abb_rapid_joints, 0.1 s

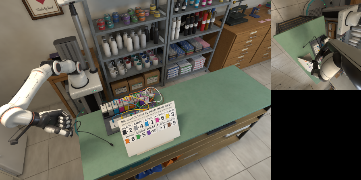R joints 18 46 40 -18 139 90, 746 -40 1225, 48 70 -53, -77 6 -63, 0, tips 24 52 154, 26 79 157, 9 64 89, -14 61 79, -31 59 72. Torso joints 584. Base. Camera 1255 184 1960, -66 20 -73, 36 93 -7
MoveAbsJ [17.9,45.8,40.1,-18.5,138.8,90.4], vmax, fine, tool0;
g_MoveTo 0.0;
Set_thumb [24.1,52.4,154.5];
Set_index [25.9,79.0,156.8];
Set_middle [9.1,63.9,88.6];
Set_ring [-14.3,61.3,79.1];
Set_little [-31.3,59.3,72.2];
Set_torso [584.4];
Set_base [0.0,0.0,0.0];

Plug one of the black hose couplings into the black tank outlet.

MoveAbsJ [20.7,48.9,34.6,-14.6,146.8,97.0], vmax, fine, tool0;
Set_thumb [28.1,75.3,141.6];
Set_index [30.9,57.0,142.8];
Set_middle [9.1,64.0,88.7];
Set_ring [-14.5,61.7,78.7];
Set_little [-30.3,58.5,72.2];
Set_base [0.0,0.1,0.0];
